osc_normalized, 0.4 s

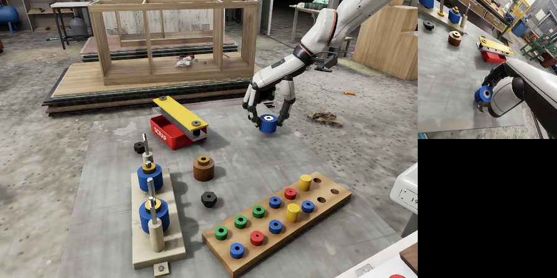R 257 -454 903, 0 -1 -100, 76 -65 0, 42, tips 21 30 177, 34 93 178, 9 94 178, -14 58 85, -31 58 76. Base. Camera 815 68 1284, -48 -71 -52, -83 56 -1

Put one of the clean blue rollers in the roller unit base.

[0.020, 0.003, 0.031, 0.000, 0.000, 0.000, 0.59, 0.000, 0.000, 0.000, 0.000, 0.000, 0.000, 0.000, 0.000, 0.000, 0.001, 0.005, -0.019, -0.003, 0.005, -0.015, 0.000, 0.000, 0.000]
